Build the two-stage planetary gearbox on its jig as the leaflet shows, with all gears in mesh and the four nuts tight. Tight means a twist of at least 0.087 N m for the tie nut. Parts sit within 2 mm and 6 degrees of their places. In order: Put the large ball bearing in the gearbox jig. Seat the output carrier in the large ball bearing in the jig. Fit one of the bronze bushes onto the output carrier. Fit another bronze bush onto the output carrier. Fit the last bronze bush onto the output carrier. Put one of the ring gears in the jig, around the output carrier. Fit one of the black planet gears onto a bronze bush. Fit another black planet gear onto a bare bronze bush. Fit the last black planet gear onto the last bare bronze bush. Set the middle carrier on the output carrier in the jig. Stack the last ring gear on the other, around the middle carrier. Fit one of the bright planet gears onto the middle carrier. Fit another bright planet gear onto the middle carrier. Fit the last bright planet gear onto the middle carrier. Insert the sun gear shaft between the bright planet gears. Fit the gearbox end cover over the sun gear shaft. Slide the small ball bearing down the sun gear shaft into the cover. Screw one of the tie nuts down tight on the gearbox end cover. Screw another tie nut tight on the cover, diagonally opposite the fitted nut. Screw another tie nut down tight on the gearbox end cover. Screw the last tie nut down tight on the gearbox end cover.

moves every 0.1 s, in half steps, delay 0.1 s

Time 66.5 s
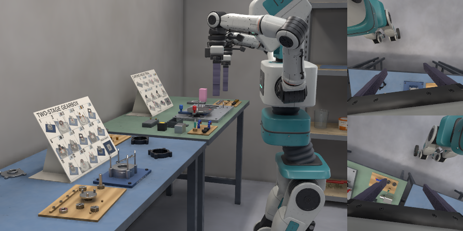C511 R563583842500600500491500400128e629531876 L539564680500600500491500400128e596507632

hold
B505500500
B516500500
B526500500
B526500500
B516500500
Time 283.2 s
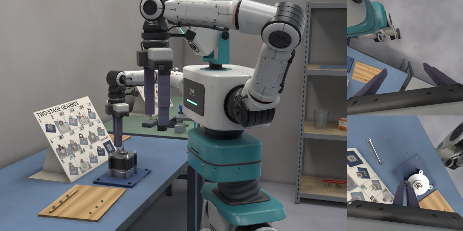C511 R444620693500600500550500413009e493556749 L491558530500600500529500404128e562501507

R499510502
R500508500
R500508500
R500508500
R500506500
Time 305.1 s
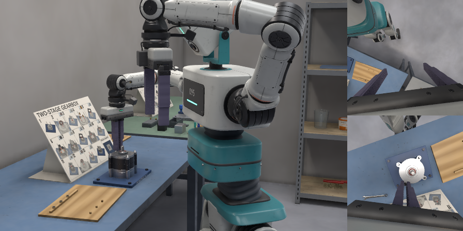C511 R444623693500600500424500435009e493556749 L491558530500600500529500404128e562501507

R500500500500606500500
R498500499500606500500
R498500499499606502500
R498498499499606502500
R498498499499606502500
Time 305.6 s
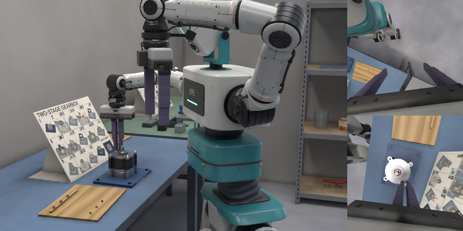C511 R444623693500600500404500530009e493556749 L491558530500600500529500404128e562501507

R496498499500606500500
R496498499500606500500
R496498499499606502500
R496498499501606503500
R494498501501606503500
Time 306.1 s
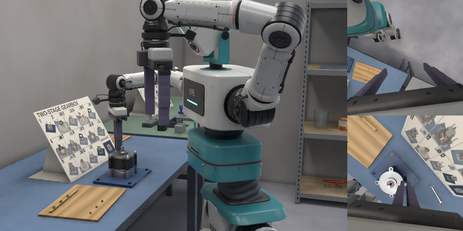C511 R444623692501600500474501597009e493556749 L491558530500600500529500404128e562501507

R494498501501604503500
R494498501502604501500
R496498502502606501500
R496498502501606503500
R496498502501606503500
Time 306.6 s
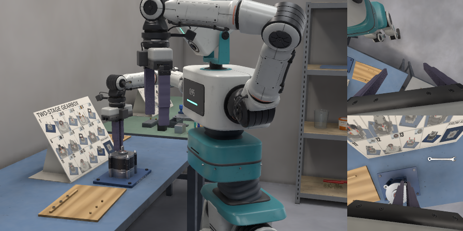C511 R444623692501600500574500567009e493555749 L491558530500600500529500404128e562501507

R495498504502606501500
R498498503500606500500
R498498503500606500500
R498498503502598501510
R498498503503562499507
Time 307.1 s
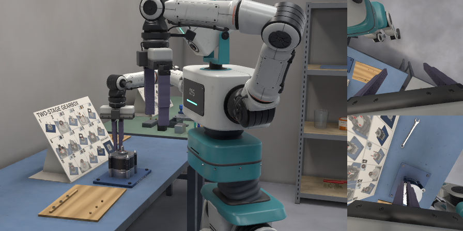C511 R444623692500600499596500474009e494555749 L491558529500600500529500404128e562501507

hold
hold
hold
hold
R500500500500492500500
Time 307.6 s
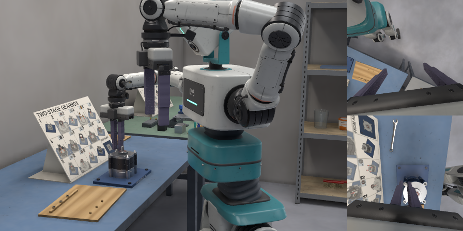C511 R444623693500600500590500457016e493556749 L491558530500600500529500404128e562501507

R500500500500456500500
R500500500500416500500
R500500500500398500500
R500500500500394500500
R500500500500394500500
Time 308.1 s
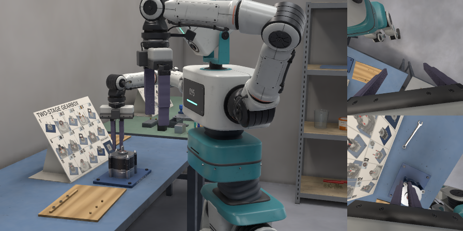C511 R444623693500600500600500508016e493556749 L491558530500600500529500404128e562501507

R500502500500394500500
R500502500500394500500
R500500500500394500500
R500500500500394500500
R500500500500394500500
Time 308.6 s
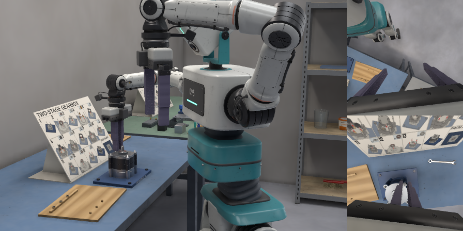C511 R444623693500600500537500593016e493556749 L491558530500600500529500404128e562501507

R500500500500394500500
R500500500500396500500
R500500500500396500500
R500500500500394500500
R500500500500394500500
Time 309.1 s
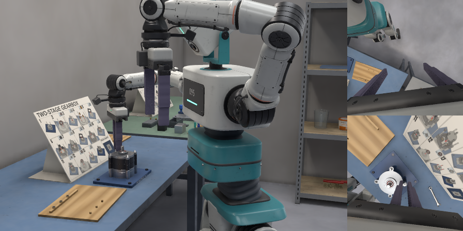C511 R444623693500600501450499587016e493556749 L491558530500600500529500404128e562501507

R500500500498394499500
R500500500498394499500
R500500500500394500500
R500500500502394501500
R500500500500396500500
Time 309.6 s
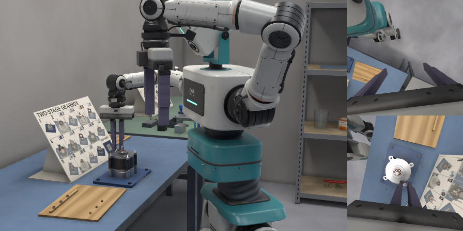C511 R444623693500600500400500503016e493555749 L491558530500600500529500404128e562501507

R502500501500396500500
R502500501500394500500
R500500500500394500500
R498500499500394500500
R500500500500394500500
